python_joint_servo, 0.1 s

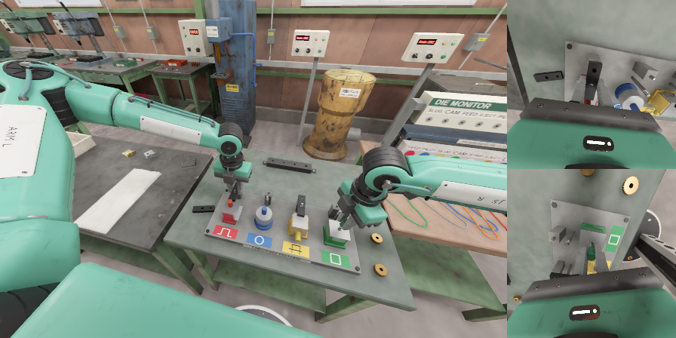R joints 100 48 -100 129 -87 83 -30, 434 -173 119, 0 0 -100, -93 -36 0, 15. L joints 113 41 -120 119 99 -69 72, 490 173 97, -1 0 -100, -1 -100 0, 22. Torso joints 582. Base. Camera 135 20 558, 70 17 -69, 24 -97 0
right.servo_j([1.748, 0.835, -1.752, 2.253, -1.512, 1.455, -0.530])
right.gripper.move(0.015)
left.servo_j([1.975, 0.711, -2.100, 2.082, 1.727, -1.203, 1.253])
left.gripper.move(0.022)
torso.move(0.582)
base.move(0.000, 0.000, 0.000)

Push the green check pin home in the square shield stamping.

right.servo_j([1.725, 0.832, -1.766, 2.250, -1.544, 1.441, -0.527])
right.gripper.move(0.000)
left.servo_j([1.966, 0.709, -2.103, 2.080, 1.717, -1.196, 1.256])
left.gripper.move(0.000)
